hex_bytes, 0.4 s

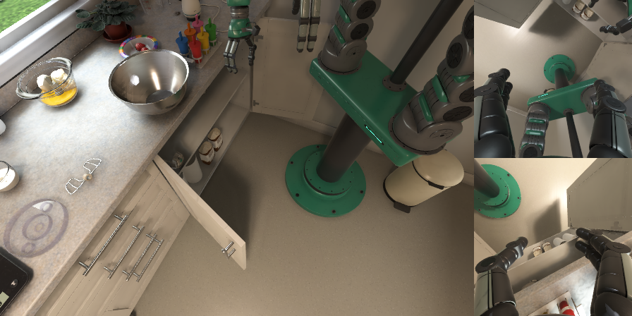R -4 573 710, 2 92 -38, -69 -26 -67, 76, tips 0 -49 146, 12 43 147, -12 43 147. L 141 348 565, 0 100 0, -3 0 100, 126, tips 0 75 145, 12 -74 147, -12 -74 147. Camera 1395, -3 87 50, 100 4 0

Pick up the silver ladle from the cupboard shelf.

80E9A7D68635869BEF7228008148018007F87FF8007F87FF8007FF800800800800000800800800800800800800800800
